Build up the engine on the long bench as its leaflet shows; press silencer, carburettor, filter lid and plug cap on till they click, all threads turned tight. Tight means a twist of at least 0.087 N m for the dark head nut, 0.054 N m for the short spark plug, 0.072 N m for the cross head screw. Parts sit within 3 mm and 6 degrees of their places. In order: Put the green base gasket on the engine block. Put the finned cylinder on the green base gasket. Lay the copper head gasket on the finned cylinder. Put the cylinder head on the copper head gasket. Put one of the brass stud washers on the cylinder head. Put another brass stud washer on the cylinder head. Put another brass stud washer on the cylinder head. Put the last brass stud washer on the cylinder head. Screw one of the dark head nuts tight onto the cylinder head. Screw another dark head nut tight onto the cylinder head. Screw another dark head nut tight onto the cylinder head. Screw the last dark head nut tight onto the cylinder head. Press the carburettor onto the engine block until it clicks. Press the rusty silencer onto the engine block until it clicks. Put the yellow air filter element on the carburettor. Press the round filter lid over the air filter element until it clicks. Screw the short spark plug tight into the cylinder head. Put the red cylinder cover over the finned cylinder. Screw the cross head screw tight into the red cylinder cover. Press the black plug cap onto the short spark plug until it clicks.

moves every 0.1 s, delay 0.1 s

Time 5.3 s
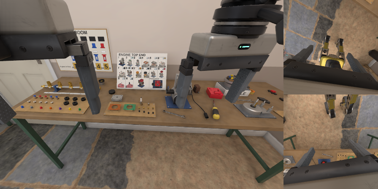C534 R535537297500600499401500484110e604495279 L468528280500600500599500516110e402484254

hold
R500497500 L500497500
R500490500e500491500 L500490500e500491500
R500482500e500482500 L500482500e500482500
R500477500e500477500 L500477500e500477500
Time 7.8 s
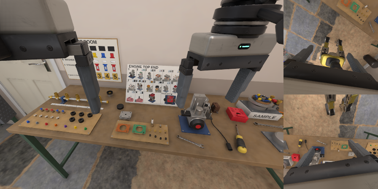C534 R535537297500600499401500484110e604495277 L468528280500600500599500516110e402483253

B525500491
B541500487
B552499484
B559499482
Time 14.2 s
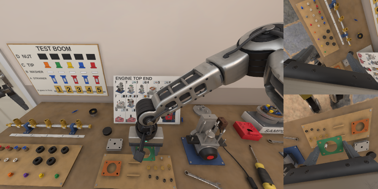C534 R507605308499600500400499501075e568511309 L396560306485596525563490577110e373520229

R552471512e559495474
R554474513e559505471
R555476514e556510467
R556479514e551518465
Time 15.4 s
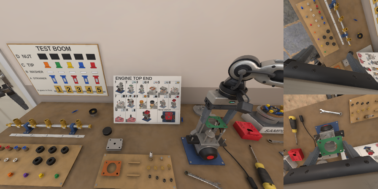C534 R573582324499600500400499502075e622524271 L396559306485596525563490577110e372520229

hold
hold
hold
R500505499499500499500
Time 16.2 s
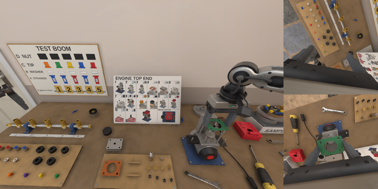C534 R575587324500600498400500503075e622525271 L396559306485596525563490577110e373520229

R500522500e501509501
R500525500e499510504
R500527500
R500528500
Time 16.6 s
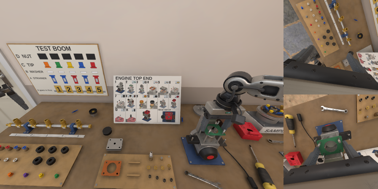C534 R575596324500600498400500503075e622528272 L396559306485596525563490577110e373520229

R500527500
R500519500
R500510500
hold
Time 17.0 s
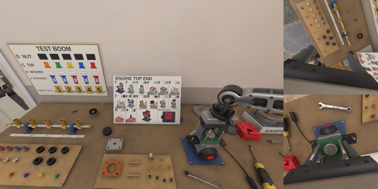C534 R575607324500600498400500503075e621530274 L396560306485596525563490577110e373520229

R500501500
hold
hold
R500500500500500500510
hold
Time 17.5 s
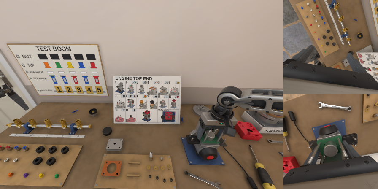C534 R575608324500600498400500503075e621530274 L396560306485596525563490577110e373520229

hold
hold
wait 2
R500495500
R500488500
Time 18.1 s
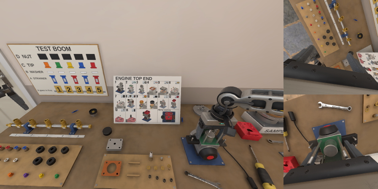C534 R575608324500600498400500503085e621530274 L396560306485596525563490577110e373520229

R500476501500501500500
R501465502500505500500
R502453504500514500500
R505446506500524500500
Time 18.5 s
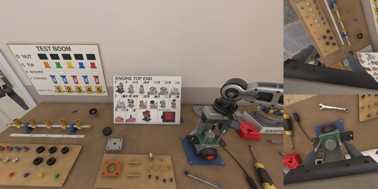C534 R575598325500600499400500506085e622529272 L396560306485596525563490577110e373520229

R509447512500531500500
R513454517500534499500
R517470522500532499500
R520487526500530500509
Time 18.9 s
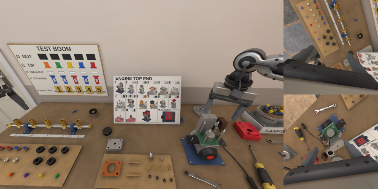C534 R579576330500600499412500547085e622525272 L396560306485596525563490577110e373520229

R524508531500534500500e493494511
R527526535500540500500
R527538534501543499500
R524546530501543499500
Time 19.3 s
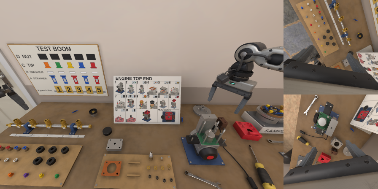C534 R589577343499600499447501585094e618523277 L396560306485596525563490577110e373520229

R521550526501540499500
R519553523501535500500
R515552519501527500500
R511548513501519500500
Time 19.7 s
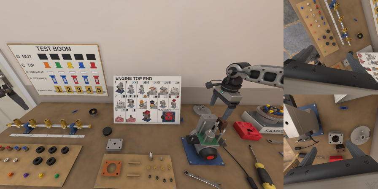C534 R598598354500600499504501600094e613528285 L396560306485596525563490577110e373520229

R506535507501510499500e491511511
R502522503e494507508
R500510502e497502503 L500500500
R500504500
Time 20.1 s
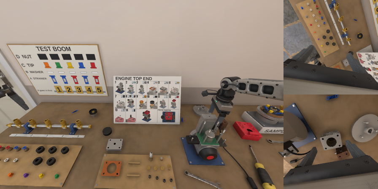C534 R601613358500600500523500597094e609533291 L396560306485596525563490577110e373520229

hold
hold
hold
hold
R501504500
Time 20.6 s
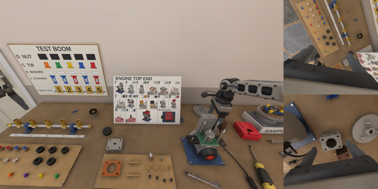C534 R601614358500600500522500598094e609533291 L396560306485596525563490577110e373520229

R501509501500500501500
R501517501
R501523501
R501525501
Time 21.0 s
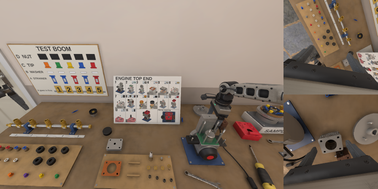C534 R602620358500600500522500597094e608535292 L396560306485596525563490577110e373520229

R500523501
R500516500
R500508500
R501503500
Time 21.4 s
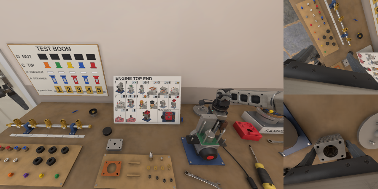C534 R602628358500600500522500598094e606540294 L396560306485596525563490577110e373520229

R500501500
hold
R500500500500500500470
hold
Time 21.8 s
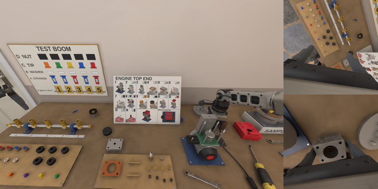C534 R602628358500600500522500598093e605541294 L396560306485596525563490577110e373520229

hold
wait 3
R500495500
R500487500500499500500
R500472500500496500500
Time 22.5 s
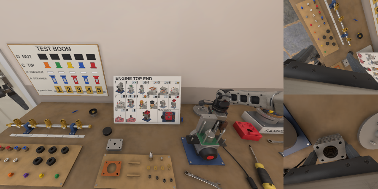C534 R602628358500600500522500598076e606540294 L396560306485596525563490577110e373520229

R499458499500492500500
R497448498500482500500
R496443495500471500500
R494442492500463500500e511477485
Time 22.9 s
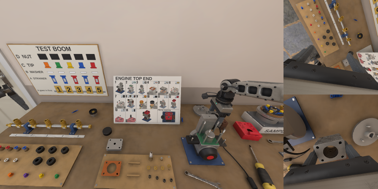C534 R602612358500600500508500600076e610533290 L396560306485596525563490577110e373520229

R491442489500458500500
R487444484499455500500
R484447479499453500500
R479453473500453500500
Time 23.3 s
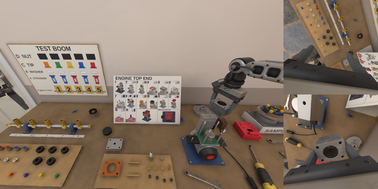C534 R598588353500600500450500586076e615525283 L396559306485596525563490577110e373520229

R474460468500454500500
R469472462499457500500
R467484458499461500500e509499484
R468500460499469500500
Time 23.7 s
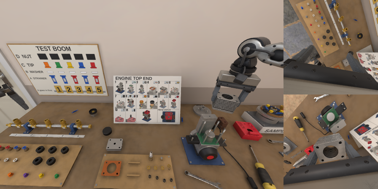C534 R587571340500600500407500536076e619523275 L396559306485596525563490577110e373520229

R472512465499479501500
R481516477499489501500
R491514488
R496508496
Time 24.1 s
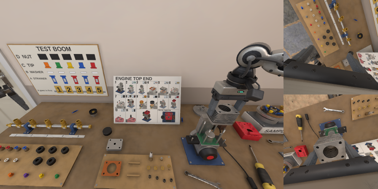C534 R576575325500600499400500503076e622525270 L396560306485596525563490577110e373520229

hold
hold
hold
R500503499
R499508499500499499500
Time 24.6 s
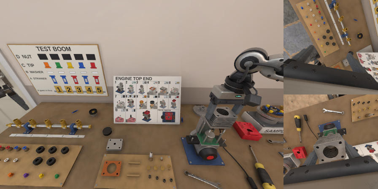C534 R575577324500600499400500503076e622526270 L396560306485596525563490577110e373520229

R499509499
R499509500500500500500
R500512500
R501516500
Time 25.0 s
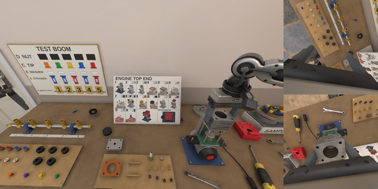C534 R575581324501600499400501502076e622527270 L396560306485596525563490577110e373520229

R500520500
R499523499
R500525500
R500524500
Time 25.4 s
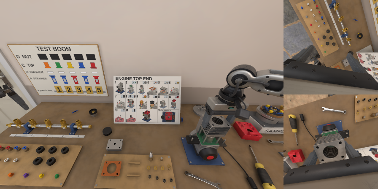C534 R575590324500600499400500502076e622529271 L396560306485596525563490577110e373520229

R500523500
R500522500
R500515500e498499503
R500507500
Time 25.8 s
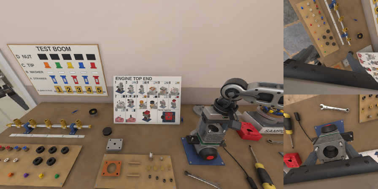C534 R575601324500600499400500502076e622531272 L396560306485596525563490577110e373520229

R499501500
hold
hold
hold
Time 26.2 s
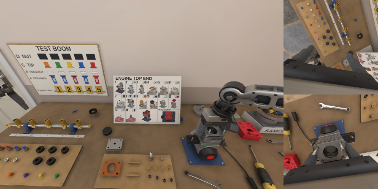C534 R575603324500600499400500502076e622530273 L396559306485596525563490577110e373520229

hold
R500499499
hold
hold
R499501499500500500512
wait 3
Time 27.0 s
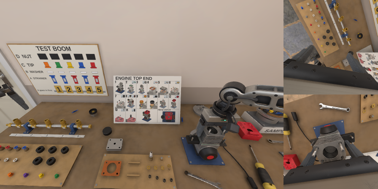C534 R575603324500600499400500502088e622530273 L396559306485596525563490577110e373520229

hold
hold
R500494500
R500486500
R500474500
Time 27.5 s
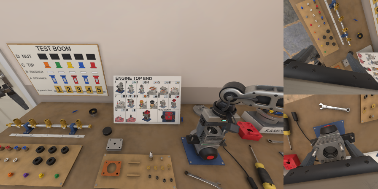C534 R575602324500600499400500502088e622530272 L396559306485596525563490577110e373520229

R498465500
R489462498
R477467495
R460478492
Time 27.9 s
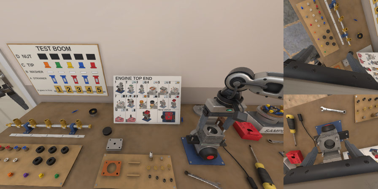C534 R573588324500600499400500502088e622528272 L396559306485596525563490577110e373520229

R447489490e478481531
R440501488e471480537
R438509488e465486540
R438516487e460490540
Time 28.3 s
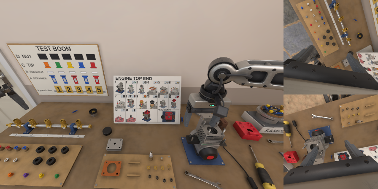C534 R552583320501600499400501502088e613520284 L396560306485596525563490577110e373520229

R439519487500500501497
R440522488
R440524488
R440526488e442507530
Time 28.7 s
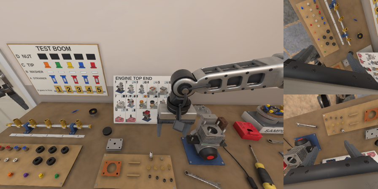C534 R526590314501600499400501502085e594518301 L396559306485596525563490577110e373520229

R441527489e440509524
R442529489501500501500
R443530489
R444531489
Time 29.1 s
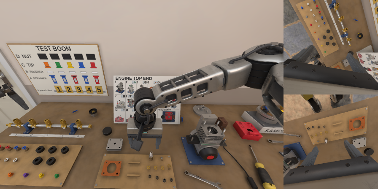C534 R500602309501600499400501502085e568522312 L396559306485596525563490577110e373520229

R445533489
R449534491
R456534492
R470527495
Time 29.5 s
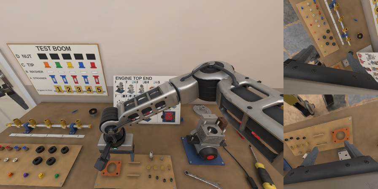C534 R477616304501600499400501502085e543533313 L396559306485596525563490577110e373520229

R484519498
R494510501
hold
R500501501
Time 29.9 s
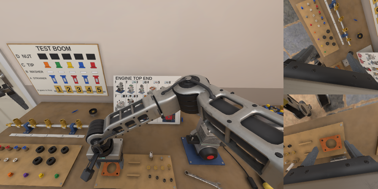C534 R468624302501600500400501502085e534540310 L396559306485596525563490577110e373520229

hold
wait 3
R501500501
hold
hold
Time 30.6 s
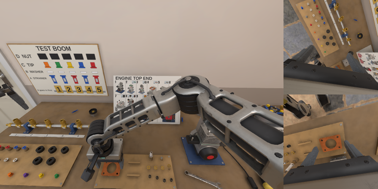C534 R469624303500600500400500502085e534540311 L396559306485596525563490577110e373520229

hold
R500503500
R499507501
R499512501
R499514501
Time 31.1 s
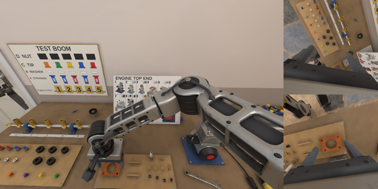C534 R469626303500600500400500502085e534541310 L396559306485596525563490577110e373520229

R500511501
R500507501
hold
hold
